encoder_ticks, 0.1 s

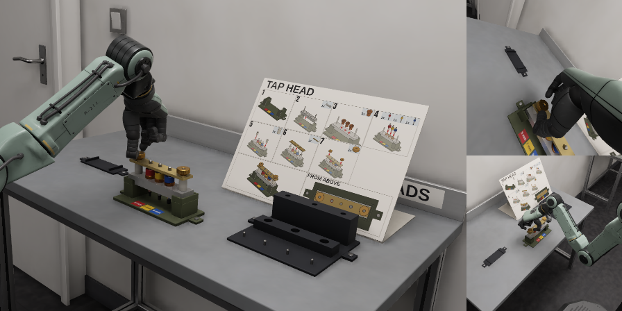R joints 4 11 116 23 -96 -31, 581 58 104, 0 0 -100, 81 59 0, 22, tips 22 27 129, 23 85 130, 8 53 89, -13 49 79. Torso joints 676. Camera -70 -858 453, 69 66 -29, 71 -71 6
2095,2176,3363,2309,954,1691,22,22,27,129,23,85,130,8,53,89,-13,49,79,676

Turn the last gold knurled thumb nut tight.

2101,2183,3352,2330,945,1659,22,22,27,129,22,85,130,8,53,89,-14,49,80,676
